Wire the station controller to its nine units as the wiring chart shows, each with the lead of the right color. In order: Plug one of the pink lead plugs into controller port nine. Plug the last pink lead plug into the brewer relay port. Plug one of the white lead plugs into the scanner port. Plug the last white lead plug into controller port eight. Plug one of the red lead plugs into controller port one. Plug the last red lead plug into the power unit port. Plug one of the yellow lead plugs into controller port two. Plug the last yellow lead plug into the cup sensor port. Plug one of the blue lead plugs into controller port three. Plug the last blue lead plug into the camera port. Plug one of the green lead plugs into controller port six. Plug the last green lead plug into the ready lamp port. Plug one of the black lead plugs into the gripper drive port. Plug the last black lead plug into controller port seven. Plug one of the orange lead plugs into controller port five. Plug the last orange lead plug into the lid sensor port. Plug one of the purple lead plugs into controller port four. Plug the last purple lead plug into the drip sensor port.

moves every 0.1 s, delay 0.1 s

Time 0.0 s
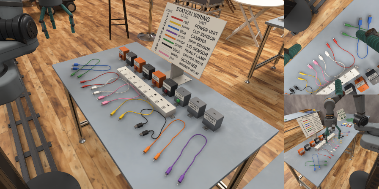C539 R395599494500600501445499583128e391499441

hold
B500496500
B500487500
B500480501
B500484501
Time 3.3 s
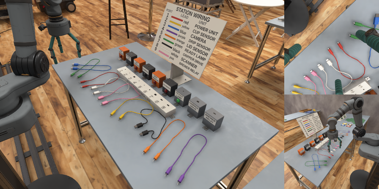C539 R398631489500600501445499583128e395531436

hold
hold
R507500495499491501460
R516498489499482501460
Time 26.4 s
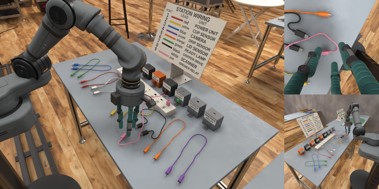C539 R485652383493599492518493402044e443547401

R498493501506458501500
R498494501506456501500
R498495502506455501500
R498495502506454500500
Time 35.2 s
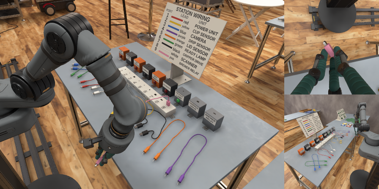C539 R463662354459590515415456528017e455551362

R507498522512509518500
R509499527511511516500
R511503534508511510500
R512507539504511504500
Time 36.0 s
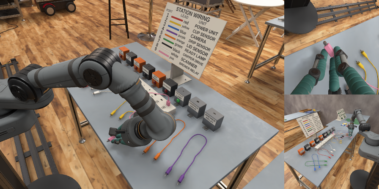C539 R472665382446571545439430537017e471573361

R508518512
R505515506500501499500
R503509502
hold
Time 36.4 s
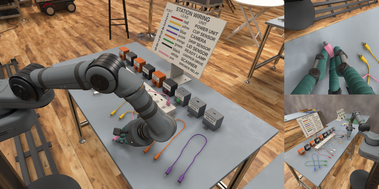C539 R475672386447571547440430539017e474578364

hold
hold
R500499500500500500511
R500498500500500500520
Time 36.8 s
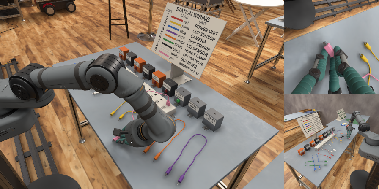C539 R476672386448572547440431539017e474578364

R500497500
R500497500500500500521
R500498500
R499498500
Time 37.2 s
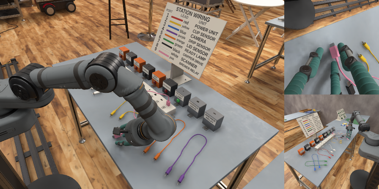C539 R476671387448572547440431540044e474577364

hold
R500499500
hold
hold
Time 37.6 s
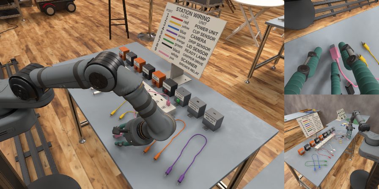C539 R475670386448572547440431540045e473577364

hold
R505492496499500500500
R509484492498501498500
R508480494494504494500
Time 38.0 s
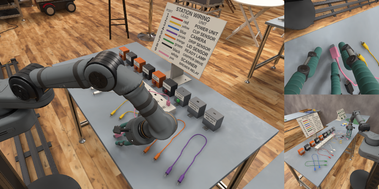C539 R477668385449572546439431540045e473576364

R504480498490507489500
R501481504487508486500
R498483506485509485500
R497485507485510485500
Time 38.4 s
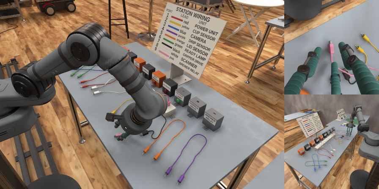C539 R478660385467586538434450557045e464559369

R497486507485510485500
R497488506486509486500
R497489505487507488500
R498491504490505491500
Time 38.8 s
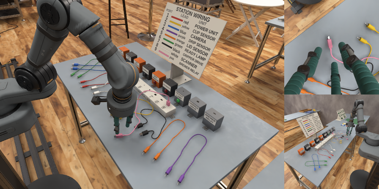C539 R477654388495598519437482575045e442539386

R498494503493504493500
R499497501496502497500
hold
hold
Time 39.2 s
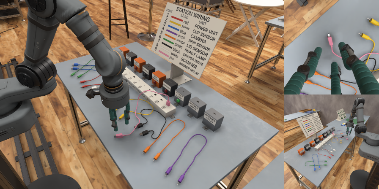C539 R476652389502599512439491579045e437536391

R500500500500500500500
R500500500
hold
R500501500500500501487
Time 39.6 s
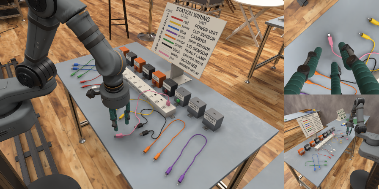C539 R476652389502599512439491579045e437536391

R501507500498504502500
R502513501495508504500
R503518502494510505500
R504520502494511506500
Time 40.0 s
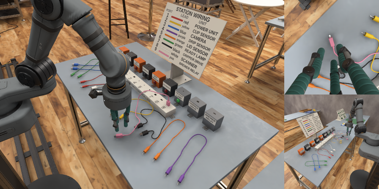C539 R477657389497600507448492585032e442539393

R503521501493511506500
R502522501493510506500
R501523502495508504500
R500524501496506503500
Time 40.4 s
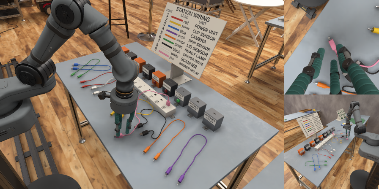C539 R478667390489599500461496592032e451547396

R498520500
R498514500
R499508501500501499500
R499505501500501499468
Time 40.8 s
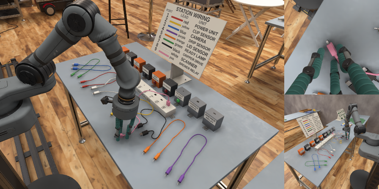C539 R478673390487599498464497593032e455551396

hold
hold
hold
hold
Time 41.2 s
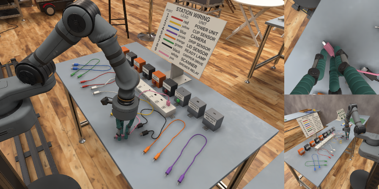C539 R478674390488599498465498594018e455551396

hold
hold
hold
hold
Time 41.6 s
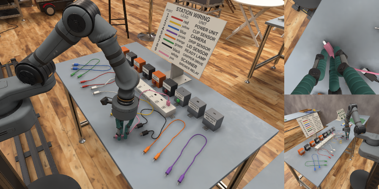C539 R478674390488599498465498594016e455551396

hold
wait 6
R500489499500499501500
R500478495500496501500
R500471480500486500500
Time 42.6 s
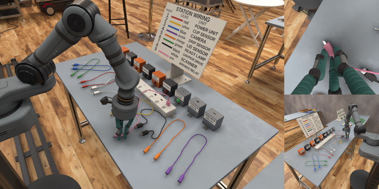C539 R477672390487599498464497593016e454550396

R499471463501476500500
R499477449501468501500
R501484442501464501500
R507491441501464502500
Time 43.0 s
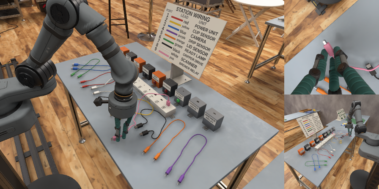C539 R477660373489599494431497572016e447542385

R514496443502466503500
R524502445502470505500
R531507449503475506500
R533510453503478507500
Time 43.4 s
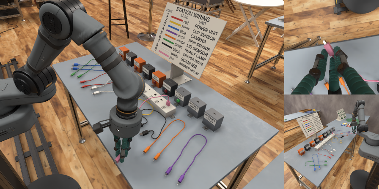C539 R484658348486599492406490532016e455549368

R531510456503480506500
R527508462503483505500
R523506469502486503500
R518505477501490502500
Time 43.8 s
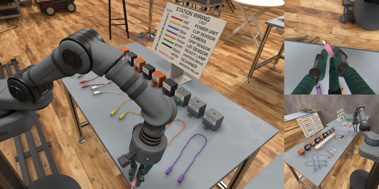C539 R497662330478597493402479505016e465564354

R513504485501493502500
R508505497501497502500
R505506508500501502500
R506508518500504503500
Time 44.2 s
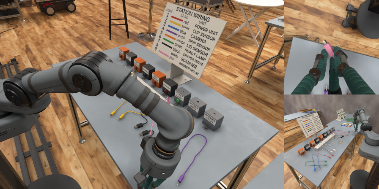C539 R501664326475597493403475497016e469572352

R507511522501506504500
R507514521501505504500
R505516517501504503500
R503514512
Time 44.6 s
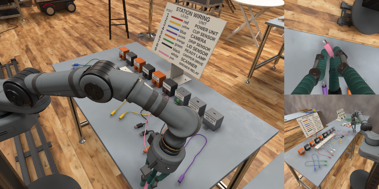C539 R504669335470595495405470503016e474582355

R502511506500501501500
R501506502
hold
hold
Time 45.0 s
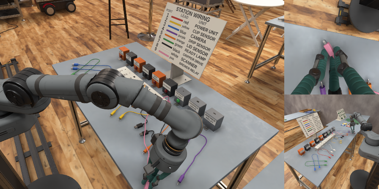C539 R505673337468595496405468505016e475586356

R501500500500500500512
R501499500500500500522
R500498500
R500498500500500500529
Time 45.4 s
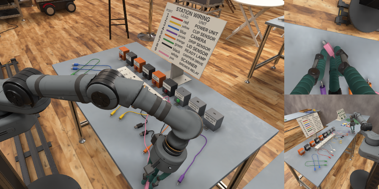C539 R505673337468595496405468505021e475586356

hold
R500499501
hold
R500499500
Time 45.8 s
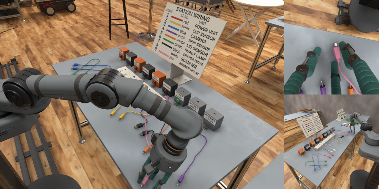C539 R505672337468595496405468505049e475585356

hold
hold
hold
hold
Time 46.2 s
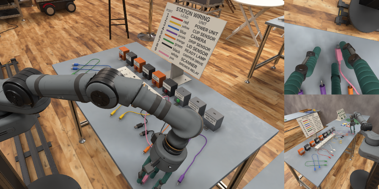C539 R505672337468595496405468505050e475585356

hold
R504489501500501499500
R507478501499504499460
R508470502494515499460
